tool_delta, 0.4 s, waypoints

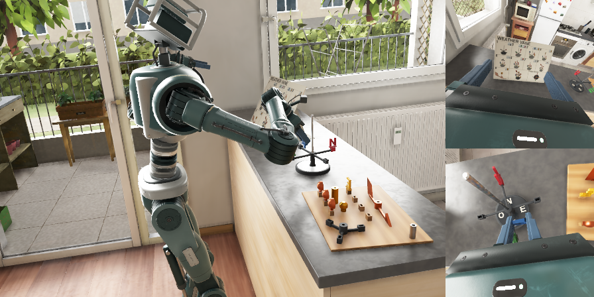R 263 466 1344, 56 82 14, 26 -1 -97, 26. L -103 241 1930, 94 29 16, 16 1 -99, 110. Base. Camera 612, -3 33 94, 100 9 0

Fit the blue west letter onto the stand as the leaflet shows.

R514390510504500494476 L500500500
